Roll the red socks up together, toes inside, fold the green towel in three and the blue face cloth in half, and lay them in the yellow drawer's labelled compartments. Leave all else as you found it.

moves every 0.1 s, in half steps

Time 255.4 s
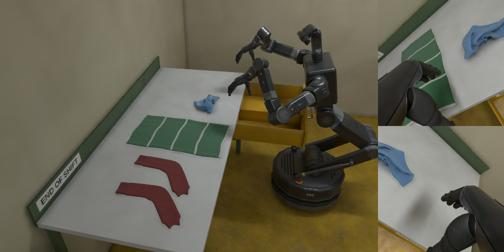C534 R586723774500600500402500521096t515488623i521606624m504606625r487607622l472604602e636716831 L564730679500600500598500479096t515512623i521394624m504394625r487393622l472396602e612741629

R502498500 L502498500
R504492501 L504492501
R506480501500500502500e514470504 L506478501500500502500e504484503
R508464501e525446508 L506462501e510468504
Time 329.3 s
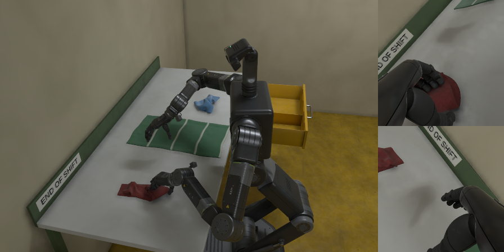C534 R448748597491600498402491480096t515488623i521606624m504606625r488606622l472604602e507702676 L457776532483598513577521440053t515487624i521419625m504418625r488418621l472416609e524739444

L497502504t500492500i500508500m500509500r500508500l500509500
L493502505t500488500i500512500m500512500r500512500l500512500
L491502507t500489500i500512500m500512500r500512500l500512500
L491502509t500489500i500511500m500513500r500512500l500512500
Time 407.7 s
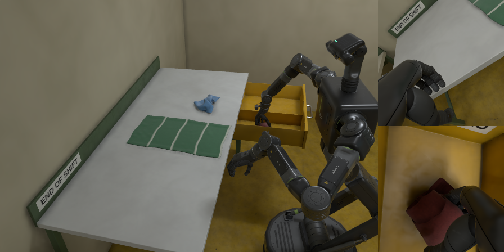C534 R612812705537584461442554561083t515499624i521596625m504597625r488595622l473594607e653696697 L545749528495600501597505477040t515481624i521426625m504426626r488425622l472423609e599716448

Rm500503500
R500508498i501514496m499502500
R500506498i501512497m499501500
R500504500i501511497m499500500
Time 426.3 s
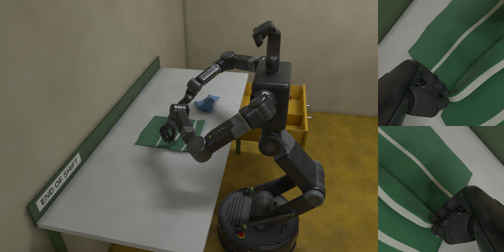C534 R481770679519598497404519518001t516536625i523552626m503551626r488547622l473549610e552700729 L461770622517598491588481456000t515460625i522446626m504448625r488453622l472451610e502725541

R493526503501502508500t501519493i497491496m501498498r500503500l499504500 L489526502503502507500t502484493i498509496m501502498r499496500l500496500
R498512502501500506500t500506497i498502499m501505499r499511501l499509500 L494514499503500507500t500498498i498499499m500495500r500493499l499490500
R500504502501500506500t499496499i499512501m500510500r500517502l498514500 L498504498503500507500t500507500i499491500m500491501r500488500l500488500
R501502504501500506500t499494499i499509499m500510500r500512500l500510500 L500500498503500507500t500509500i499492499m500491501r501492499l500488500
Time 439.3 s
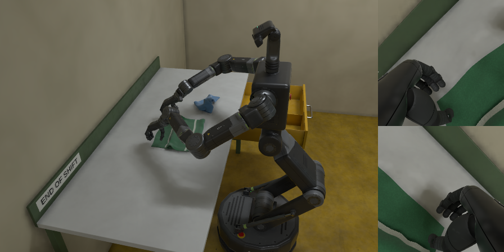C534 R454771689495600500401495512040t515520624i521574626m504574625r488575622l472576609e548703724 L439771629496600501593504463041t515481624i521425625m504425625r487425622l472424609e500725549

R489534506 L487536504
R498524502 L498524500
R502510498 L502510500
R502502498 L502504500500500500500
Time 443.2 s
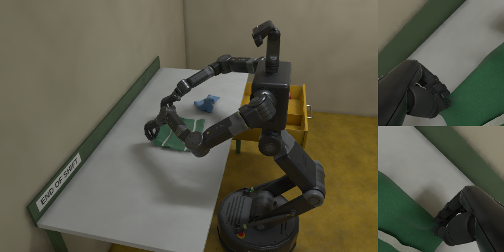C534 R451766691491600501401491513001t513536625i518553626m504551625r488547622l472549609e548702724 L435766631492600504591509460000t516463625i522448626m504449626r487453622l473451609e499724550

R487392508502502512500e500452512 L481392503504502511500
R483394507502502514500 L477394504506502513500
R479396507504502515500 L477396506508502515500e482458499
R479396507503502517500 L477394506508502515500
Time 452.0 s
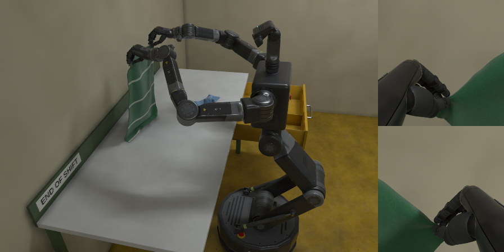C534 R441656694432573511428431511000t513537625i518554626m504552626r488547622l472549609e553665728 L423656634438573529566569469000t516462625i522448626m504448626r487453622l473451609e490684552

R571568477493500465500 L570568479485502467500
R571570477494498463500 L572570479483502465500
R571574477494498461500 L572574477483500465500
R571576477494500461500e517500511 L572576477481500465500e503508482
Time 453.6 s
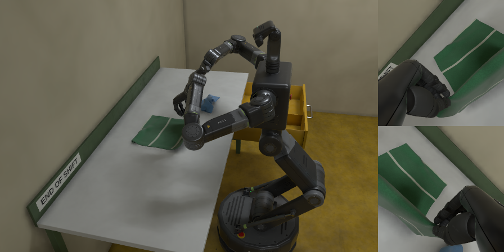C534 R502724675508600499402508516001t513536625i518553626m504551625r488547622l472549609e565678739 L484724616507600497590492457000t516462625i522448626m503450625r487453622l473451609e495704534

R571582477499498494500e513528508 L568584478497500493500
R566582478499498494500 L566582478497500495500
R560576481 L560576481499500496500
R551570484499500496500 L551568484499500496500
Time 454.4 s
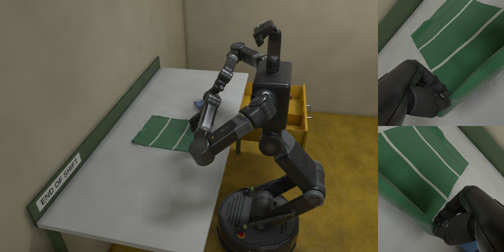C534 R521749669513599498402513515001t513536625i518553626m504551625r488547622l472549609e568690740 L503749610513599494590486458000t516462625i522448626m503450625r487453622l473451609e503718527

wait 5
R500498500 L500498500
hold
hold
R500498500
hold
hold
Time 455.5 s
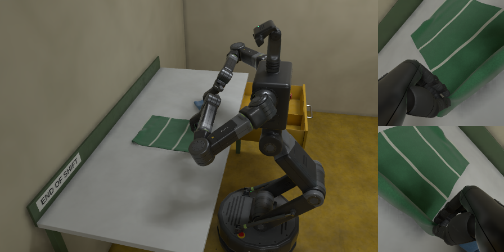C534 R521749669514599498402514515001t513536625i518553626m504551625r488547622l472549609e568690740 L503749610513599494590486458000t516462625i522448626m503450625r487453622l473451609e503718527

R487498504 L486498502
R470498507502502502500 L467498507500502502500
R447500514501504504500e487498494 L441500515501502504500
R430506519501504506500e483498491 L422506520503502507500
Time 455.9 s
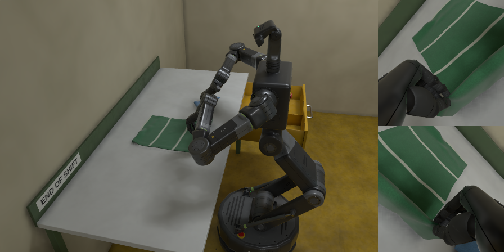C534 R515749670512599498402512516001t513536625i518553626m504551625r488547622l472549609e566690739 L496749612511599494589487457000t516462625i522448626m503450625r487453622l473451609e503717527

R419516524501504508500e483506491 L411518524505504507500
R417528525503504509500e480514489 L407528526505504509500
R419540526502506511500e478522486 L409540526504504511500
R421550524502506512500e478530484 L413550527504504511500
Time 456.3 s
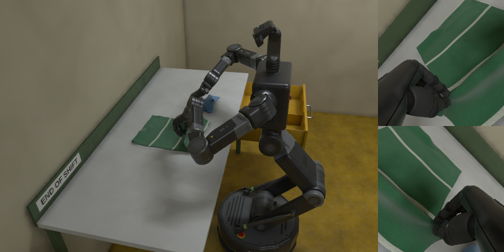C534 R497755676507600499402507520001t513536625i518553626m504551625r488547622l472549609e562692737 L477755617506600497589493454000t516462625i522448626m503450625r487453622l473451609e502718529

R429558523502504512500e480534485 L421560524506504511500
R436564522504502513500e480538483 L430564521506502511500
R449564516504502513500e484538483 L445564516506502511500
R460558512502502511500 L458558512506502511500
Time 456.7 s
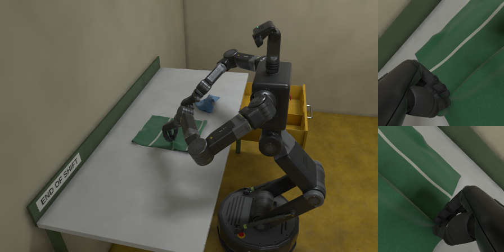C534 R483768680499600501402499522001t513536625i518553626m504551625r488547622l472549609e558699733 L462768622499600500588501452000t516462625i522448626m503450625r487453622l473451609e503723533

R476542508501500508500 L473544506505500509500
R489526504 L487528504
R498510502
hold
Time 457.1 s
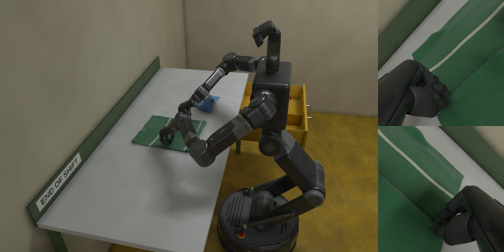C534 R479774681495600501402495522001t513536625i518553626m504551625r488547622l472549609e557703732 L457774623496600502588505452000t516462625i522448626m503450625r487453622l473451609e504726534

R502500498 L502500498
hold
hold
hold
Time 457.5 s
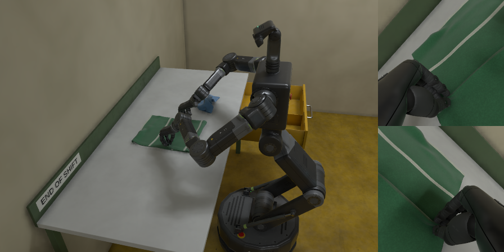C534 R479775681495600501403495522001t513536625i518553626m504551625r488547622l472549609e557704731 L457775623496600502588505452000t516462625i522448626m503450625r487453622l473451609e504726534

R502496500501500506500 L500496498503500505500
R502494500504500513500 L500494498506500511500
R502492500507500521500 L500492498511500520500
R500490502507500530500 L500490500514500527500e518514477
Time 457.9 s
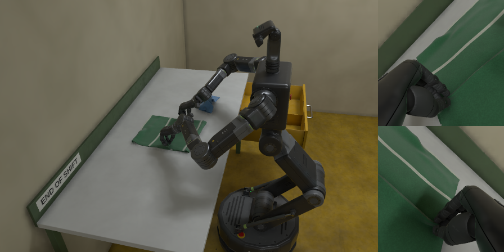C534 R479774681484599504404484521001t513536625i518553626m504551625r488547622l472549609e558705732 L457774623486599508587516453000t516462625i522447626m503450625r487453622l473451609e506727532

R500490500505500531500 L500490500516500529500
R500490500505500529500m501494497 L500490498514500525500t501476490i498515494m501505497l499499500
R500492500505500521500t504515495i502491497m501501499r499506501l499506501e508512501 L500492498511500518500t500486494i498507497m501499498r499493501l499495501
R500494500502500511500t502497499i503510501m500513500r499514501l498517501 L500494500506500511500t499504499i499491500m500487500r500486501l498485501
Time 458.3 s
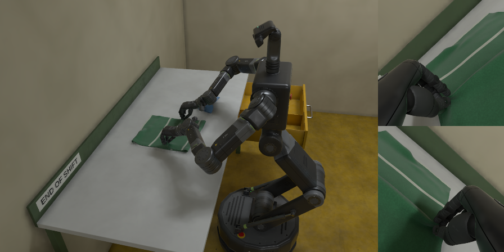C534 R478772682467594507408466521002t514537625i519554626m504553626r487550622l472552610e562710733 L456772623471594516583534455000t517461625i523446627m504448625r487450622l472449610e510731528

Rt502485499i503518499m500519500r499524501l500525500 Lt498517500i499482500m500479501r500476500l499479501
R502498498500500502500t501482500i501520500m500516500r500518500l501519499 Lt499521500i499481499m500481500r500482500l500478499
R502498498i501515498m500512499r501509499 Lt499517500i499485499m500487500r501491499l501487499
Rt500494500i500506499m500506500r501506499l501504499 Lt499507500i499494499m500495500r500494499l501493499
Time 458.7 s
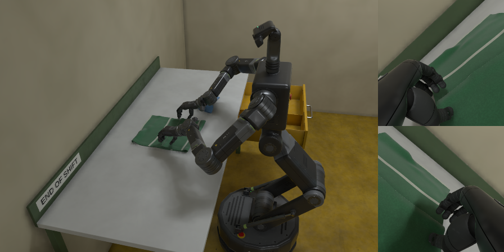C534 R478772681466594507408465521037t515520624i521573625m504572625r487569622l472574609e562710733 L456772624470594517583535455038t515480624i521427626m504427625r487430622l472426610e511731528

Rm500503500 Lt500501500m500498500
L502498498r500496500
Ri500499500
R500496500500500498500 L502496498
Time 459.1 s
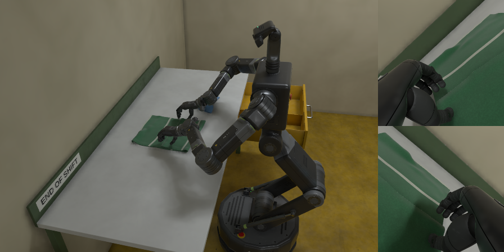C534 R478772681466594507408466521038t515520624i521573625m504573625r488574622l472576609e562710733 L456772624470594517583534455038t515480624i521426625m504426625r487426622l472424610e511731527

R500484500499500494500 L500484500497500495500
R496472501498500489500t500499500i500501500m500501500r500501500l500501500 L496472501495500491500t500501500i500499500m500499500r500499500l500499500
R481460507496498485500 L483458507492500487500
R462452512497498479500 L466452511491498482500
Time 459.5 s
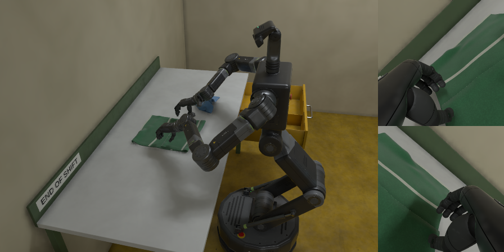C534 R475766682475597505406474521040t515520624i521574625m504574625r487574622l472576609e561705734 L454766624477596513585527454040t515480624i521425625m504426625r487425622l472424610e507728529

R436452520496498477500 L442450519489498480500
R415458527496496477500e449448474 L423458526489496478500e451450565
R402472529495496481500e443458463 L410472528491496482500e458454574
R398482530496496485500e439474452 L406484530492496487500
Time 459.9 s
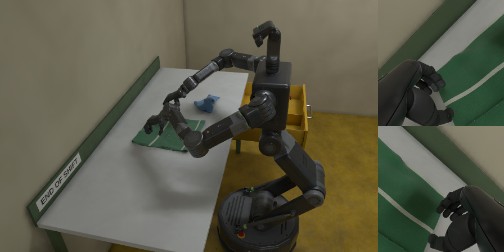C534 R457759688490599502402490519040t515519624i521574625m504574625r487575622l472576609e551696729 L437759629491599505589511455040t515481624i521425625m504426625r487425622l472424610e498718542

R402496531498496489500e442492446 L410498528494496489500
R408504530499496492500 L417504525495496491500
R431508524499498494500 L436506520499496496500
R455506513 L460504512
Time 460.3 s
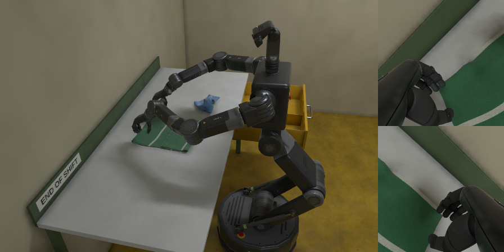C534 R440761693497600500401497516040t515519624i521574625m504574625r487575622l472576609e540695717 L422760634497600502590503457040t515481624i521425625m504426625r487425622l472424610e494713558

R481502507 L483502503500498502500
L496498499
hold
hold
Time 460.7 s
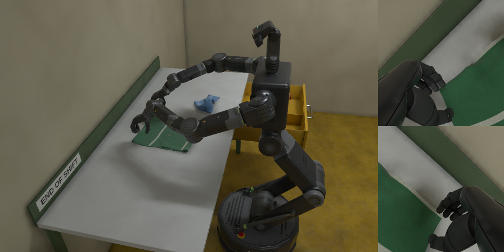C534 R438761694496600500401496517040t515519624i521574625m504574625r487575622l472576609e538696715 L420761634496600502590504458040t515481624i521425625m504426625r487425622l472424610e494713561

hold
hold
R502498498500498500500 B501500500
B507500500
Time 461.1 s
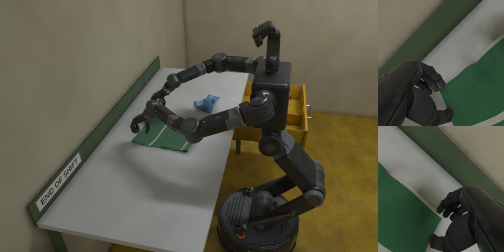C534 R438761694496600500401496516040t515519624i521574625m504574625r487575622l472576609e538696715 L420761635496600502591504458040t515481624i521425625m504426625r487425622l472424610e494713561

R502498498500500500500 B515500500
B519500500
B514500500
hold
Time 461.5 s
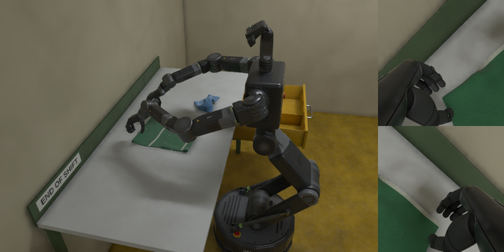C534 R431762696497600500401497516040t515519624i521574625m504574625r487575622l472576609e532696716 L412762637497600502591503458040t515481624i521425625m504426625r487425622l472424610e488713563

R511490498
hold
hold
hold
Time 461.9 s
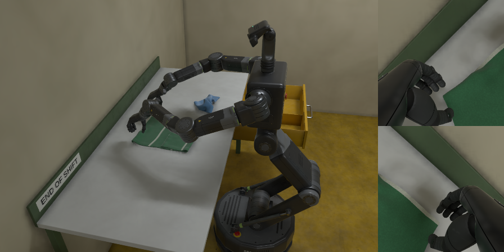C534 R433760695496600501401496516040t515519624i521574625m504574625r487575622l472576609e532696717 L415760636496600502590504458040t515481624i521425625m504426625r487425622l472424610e488713563

hold
hold
hold
hold
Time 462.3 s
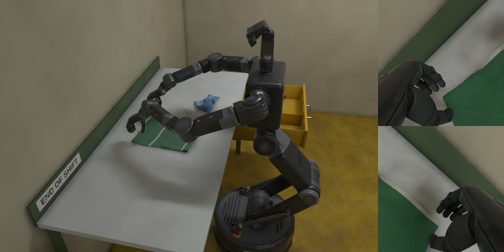C534 R432761695496600500401496516040t515519624i521574625m504574625r487575622l472576609e532696717 L414761636496600502591504458040t515481624i521425625m504426625r487425622l472424610e488713563

hold
R496508501 L496508501
R489520502 L489520504
R483538503500500502500 L483538505
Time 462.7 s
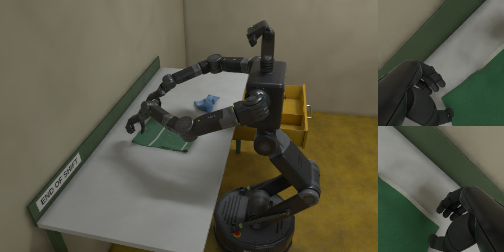C534 R431764696496600500401496516040t515519624i521574625m504574625r487575622l472576609e531698715 L412764637496600502591504458040t515481624i521425625m504426625r487425622l472424610e488713565

R479548507 L479548507500500502500
R483552505502500502500 L483554505
R488548502 L489550504502500502500
R496536501 L496536499
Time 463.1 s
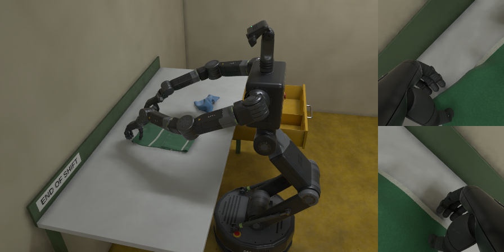C534 R427775697495600501401495516040t515519624i521574625m504574625r487575622l472576609e528705708 L409775638496600502590505458040t515481624i521425625m504426625r487425622l472424610e490716572

R500522500 L500522498
R502508498 L502508500
hold
L502502498
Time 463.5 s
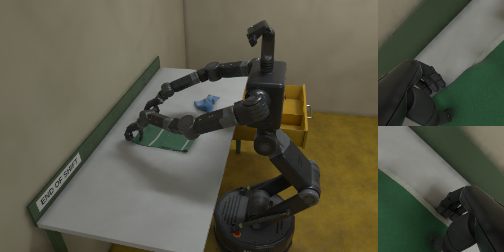C534 R427777697495600501401495516040t515520624i521574625m504574625r487575622l472576609e528707706 L409777638495600502590505458040t514481624i521425625m504426625r487425622l472424610e490717574

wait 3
R502502500t501499501 L502504498t501500500
R502504500t500504500i500496500m500495500r500495500l500494500 Lt501495500i500505500m500505500r500505500l501504500
hold
Rt500505500i500496500m500495500r500495500 Li500505500m500505500r500505500
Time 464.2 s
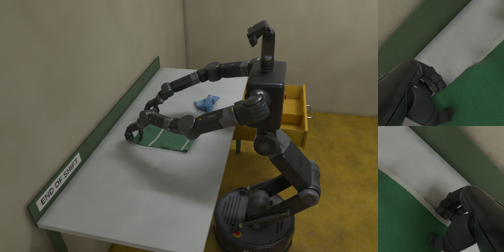C534 R427777697495600501401495516035t515521624i521571625m504571625r488571622l472572609e528707706 L409777638496600502590505458035t515479624i521429625m504429625r487429622l473426610e490717574

R502506500i500496500m500495500r500495500l500495500 Lt500496500i500505500m500505500r500505500l500504500
Rt501504500i500496500m500495500r500495500l500495500 Lt500496500i500505500m500505500r500505500l500504500
Rt501504500i500496500m500495500r500495500l500495500 Lt500496500i500505500m500505500r500505500
Rt501505500i500496500m500495500r500495500l501495500 Lt500495500i500505500m500505500r500505500l500505500
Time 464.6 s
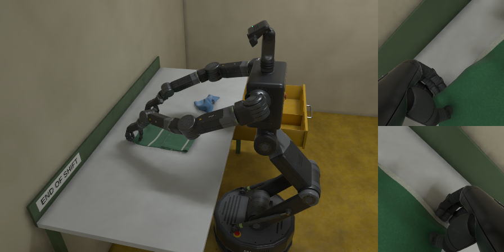C534 R427777697495600501401495516027t515524624i521567625m504565625r488565622l472566609e527707706 L409777638496600502590505458026t515476624i521434625m504435625r488434622l473431610e490717574

Rt500505500i500496500m500495500r500495500l501495500 L500506498t500495500i500505500m500505500r500505500l500505500
Rt500505500i500496500m500495500r500495500l500495500 Lt500495500i500505500m500505500r500505500l500505500
Rt500505500i500496500m500495500r500495500l500495500 Lt500495500i500505500m500505500r500506500l500506500
Rt500505500i500496500m500495500r500495500l500495500 Lt501494500i500506500m500505500r500506500l500506500
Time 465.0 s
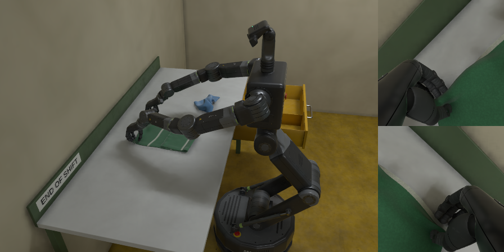C534 R427777697495600501401495516018t515528624i521562625m504559626r488559622l472560609e527707706 L409777638496600503590505458017t514473625i521440626m504440625r487440622l473437610e490717575

Rt500506500i500496500m500495500r500494500l500495500 Lt501494500i500506500m500505500r500506500l500506500
Rt501506500i500496500m500494500r500494500l500495500 Lt500498500i500507500m500506500r500506500l500506500
Rt501506500i500496500m500494500r500494500l500495500 L502506498t500498499i500508499m500507499r500506500l500506500
Rt501507499i500496500m500494499r500494500l500495500 Li500509498m500507499r500506500l500506499
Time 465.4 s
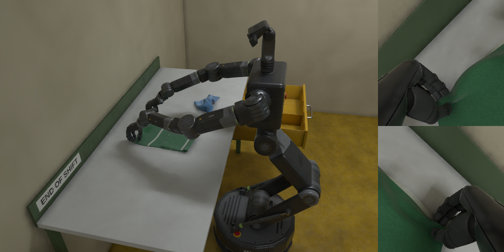C534 R427777697495600501401495516009t515532625i521558625m504554626r487552622l472554609e527707706 L409777638496600503590505458013t515473625i521444627m503445626r487448622l472444610e490717575

Rt500502499i500495500m500493499r500495500l500495500 Li500509498m501508499r500505499l500506499
R502504500i500495500m500493499 Lm501507499l500505500
Ri500495500 Lt502488498i499505498m501502498
Ri500495499 Lt502480495i498508497m500503497r500501500
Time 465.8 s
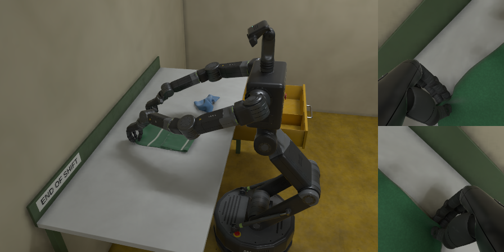C534 R426777697495600501401495516003t515533624i521553626m504549627r487547622l472549609e527707706 L409777638496600503590505458006t514472625i522451625m504452626r487452621l472451610e490717574

R504504499i500494499 Lt503473492i498511496m500504497
R504506499t500506499i500497499m500497498 Lm500506497
Rt501514496i499494497m501495497 Li499512495m501507497
Rt502522493i498490496m501493496 L501506496t503476492i499513495m501508497
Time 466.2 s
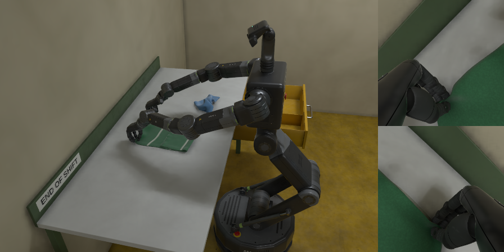C534 R426777697495600501401495516002t515533624i521550625m504548626r487547622l472549609e527707706 L409777638495600503590505458003t514468625i520451625m504449626r487453622l472451610e490717574

Rt502523492i498489495m501492496
hold
Rt502522492i500488495 Lt504475491m500508496
Li502512495
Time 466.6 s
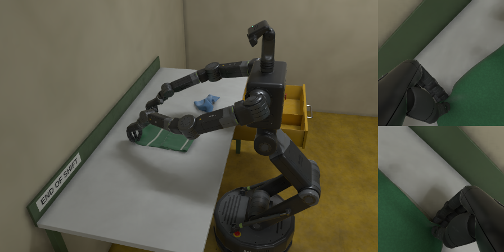C534 R427777697495600501401495516000t515534624i521551626m503548626r487547622l472549609e527707706 L409777639495600503590505458002t513469625i518452624m503450626r487453622l472451610e490717575

hold
Rt502522492i498488495
hold
hold
R512492500500500502500t502523492 L511494494500500502500i499512495
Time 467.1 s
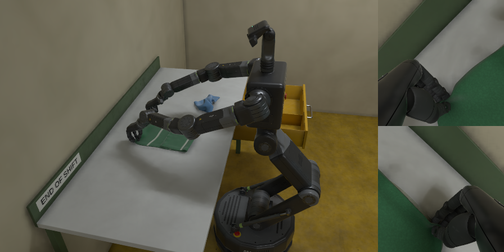C534 R427777697495600501401495516000t515535624i522550625m503548626r487547622l472549609e527707706 L409777638495600503590505458002t514469625i520453625m503451626r487453622l472451610e490717575

R521476495501500504500 L522476491499500504500
R538450490501500506500 L537450486501500506500m502508496
R554426480503500509500i498487495 L551428482505500509500t503474491
R569420476502500511500 L566422478505500509500
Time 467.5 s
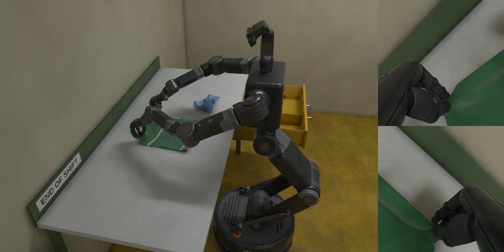C534 R435766694489599502402489516000t515536625i523550626m503548626r487547622l472549609e534702718 L416766636490599504590511458002t514468625i521452625m504450626r487453622l472451610e490718561

R577424474502502511500 L574424477505502509500
R583430475501502508500t502523491i497487495e550468556 L577428476505504509500
R585432473501502508500e551472551 L579436474505504507500
R588446471501504508500e546480542 L581448474505504507500
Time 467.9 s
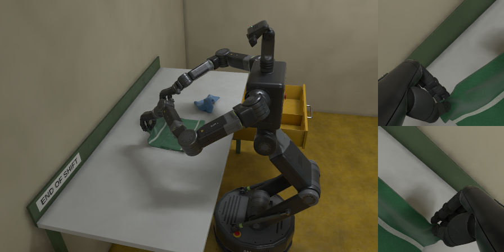C534 R451752689482598503403482518000t515536625i524549625m503548626r487547622l472549609e545695730 L432752631483598508588518456002t514468625i521452625m504450626r487453622l472451610e492718545

R590464472502504511500e545492535 L583462473505504509500e515498442
R596490471502504511500e542508529 L588488471505504509500t503475491e522508441
R598512469502504511500e541522525 L590514472505504509500e529518444
R594530468503504509500e534530517 L587530473505504509500
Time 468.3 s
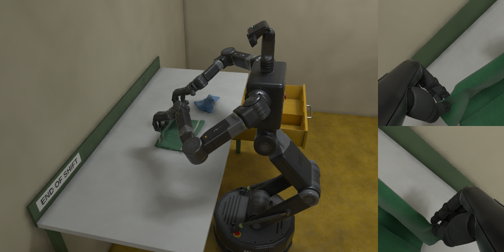C534 R471751683474596506406473520000t515536624i524549625m503548626r487547622l472549609e554697737 L450752626476596512585526455002t514468625i521452625m504450626r487453622l472451610e496720533

R588532471503502509500 L581532474505504507500
R568528478501502506500 L564526480503504505500
R547518485 L543518487501502504500
R524508492 L521508493
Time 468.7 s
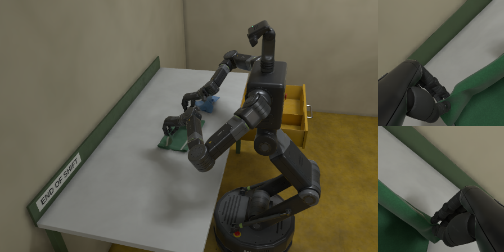C534 R483756679470595507407469521000t515536624i524549625m503548626r487547622l472549609e559703739 L461756622473595515583531454002t514468625i521452625m504450626r487453622l472451610e502725525

R509502497500500500500
hold
hold
hold
hold
